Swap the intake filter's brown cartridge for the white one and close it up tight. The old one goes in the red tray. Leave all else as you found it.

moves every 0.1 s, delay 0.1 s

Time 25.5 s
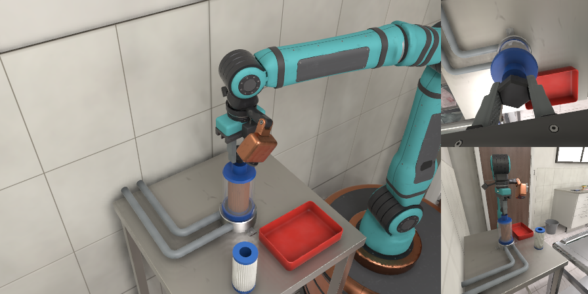C540 R506669446500600501575499566035

R501497500500429500500
R501497500500444500500
R502497500500466500500
hold
hold
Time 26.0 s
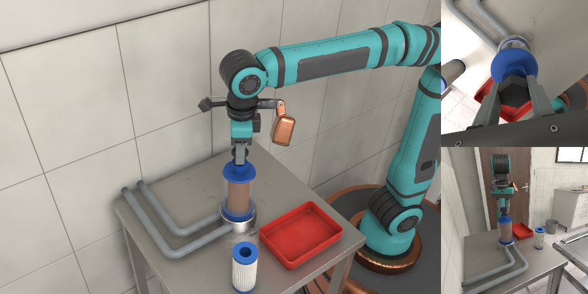C540 R506669446500600501497499600035

hold
hold
R502498500500501499515
R502499500500505499500
R501500500500524500500
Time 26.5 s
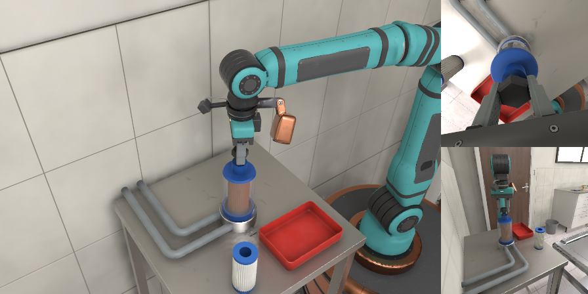C540 R506669446500600500493499600046

R500501500500545500500
R501500500500561500500
R501499500500568500500
R501499500500570500500
R501499500500571500500
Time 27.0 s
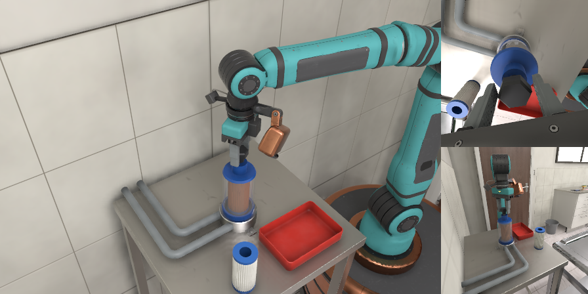C540 R506669446501600500552499585050

R501499500500570500500
R502498500500570500500
R502498500500570501500
R501499500500571501500
R501499500500571501500
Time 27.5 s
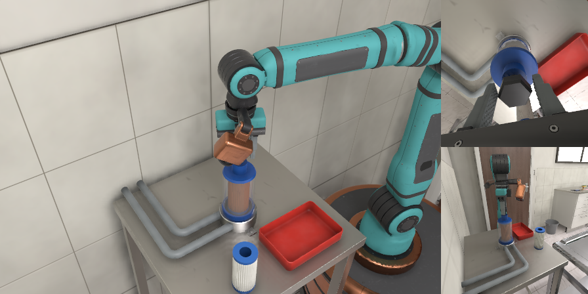C540 R506669446501600500600499498050

R501499500500571500500
R501499500500570500500
R501499500500570500500
R501499500500570500500
R501499500500570500500
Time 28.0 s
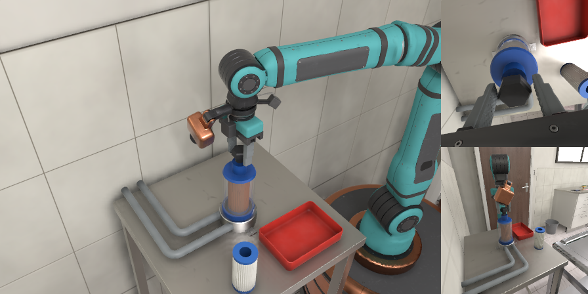C540 R506669445500600499549499413050

R501498500501570500500
R501498500501570500500
R501499500501571500500
R501499500500571500500
R501499501500571500500
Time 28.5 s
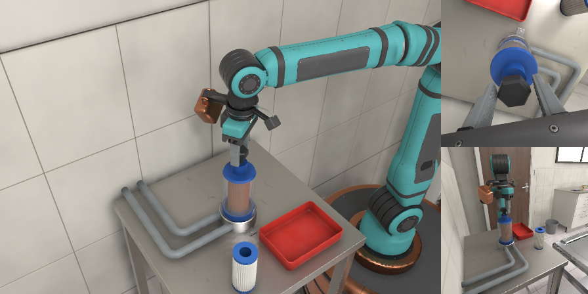C540 R506669445500600500450500414050

R501499501500570500500
R502499500500570500500
R502499500500570500500
R501498500500569500500
R501498500500552500500
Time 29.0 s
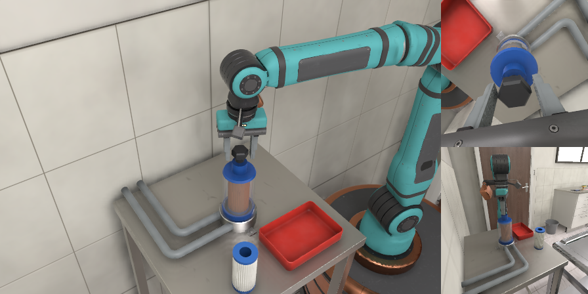C540 R506669446499600500400499499050

R501499500500529500460
R501499500500510499460
R501499501500500499460
R501499501500481500490
R501498500500459500490
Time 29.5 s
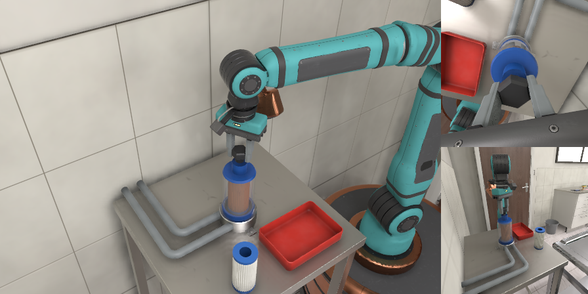C540 R506669446499600500410499544035

R501498500500441500490
R501498500500433500500
R501498500500431500500
R501497500500430500500
R501497500500430500500
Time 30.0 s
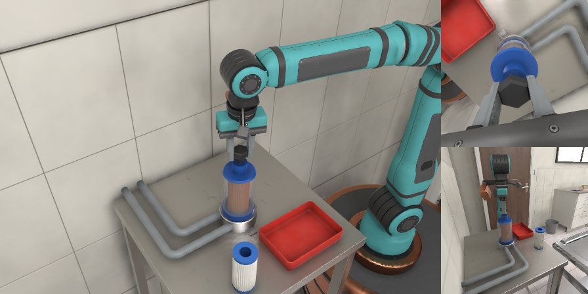C540 R506669445500600500405499468035

R501497500500430500500
R501497500500430500500
R501497500500430500500
R501497500500430500500
R501497500500430500500
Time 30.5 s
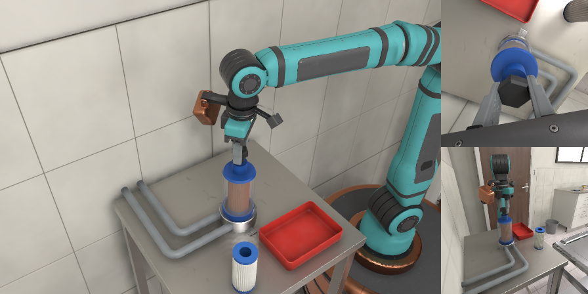C540 R506669446500600500478500402035

R501497500500430500500
R501497500500430500500
R501497500500430500500
R501497500499430500500
R501497500499430500500
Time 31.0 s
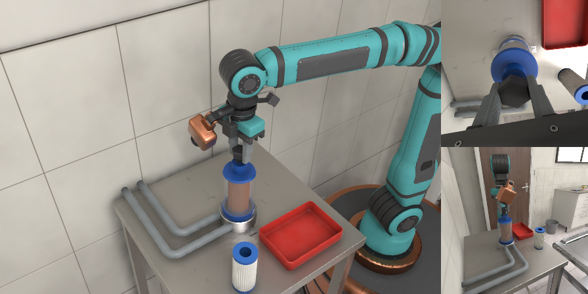C540 R506669446500600500573500431035

R501497500499430500500
R501497500500430500500
R501497500500430500500
R501497500500430500500
R501497500500430500500
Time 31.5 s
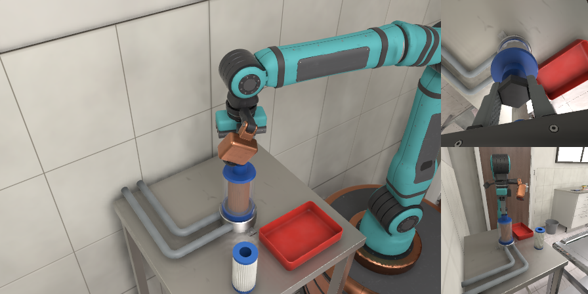C540 R506669446500600500596500527035

R501497500500430500500
R501497500500430499500
R501497500500430499500
R501496500500444500500
R501495500500466500500
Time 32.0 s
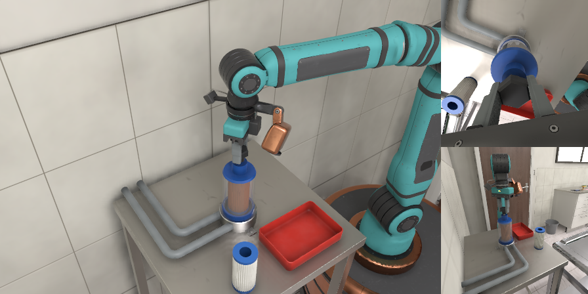C540 R506668446500600500526499597035

hold
R501496500
R501498500
hold
hold
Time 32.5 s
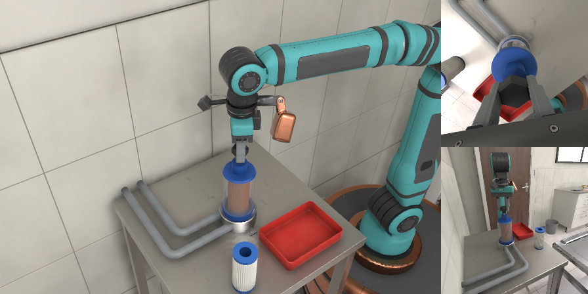C540 R506667446500600501497499600035

R501492500
R503485501
R508481504500502500500
R516484508500505500500
R531498515500514500500
R544514522500524500500
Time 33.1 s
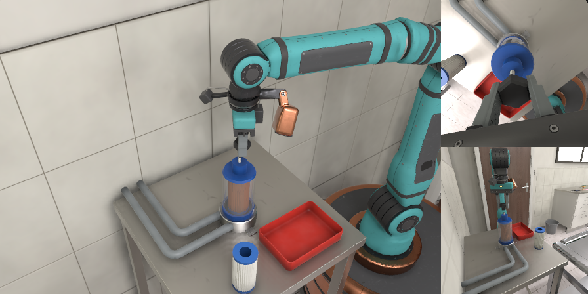C540 R508663447500600501499499600035

R552531526500535500500
R553545526500542500500
R549556524500545500500
R545563523500546500500
R540567520500546500500
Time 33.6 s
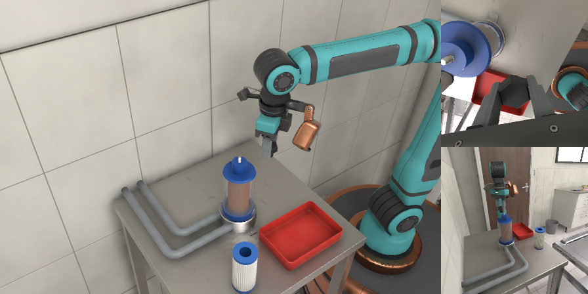C540 R527676456500600500546499589035

R535569518500546500500
R529570515500545500500
R524569512500541500500
R517561508500531500500
R510550505500520500500
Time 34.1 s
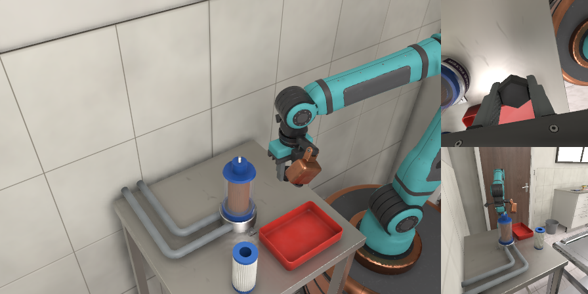C540 R541706464501600500591499541035

R505536502500510500500
R502525501
R501516500
R501510501
R501506500
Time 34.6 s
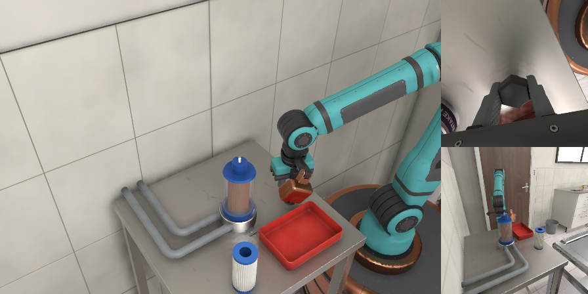C540 R544722465501600500597499524035

R501503500
hold
hold
R500500501500500500523
hold
